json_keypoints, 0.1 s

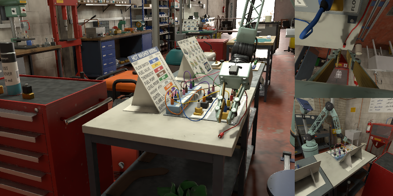R 794 -229 930, 78 12 -61, -16 99 0, 26. Base. Camera 1791 189 1315, -75 -59 -28, -61 79 -3
{"arm": {"points": [700.5, -243.9, 1003.4, 797.6, -251.7, 929.8, 790.5, -206.4, 929.8]}, "base": [0.0, 0.0, 0.000]}

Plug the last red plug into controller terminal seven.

{"arm": {"points": [701.6, -242.7, 996.4, 798.7, -250.9, 922.8, 791.7, -205.6, 922.8]}, "base": [0.0, -0.1, 0.000]}
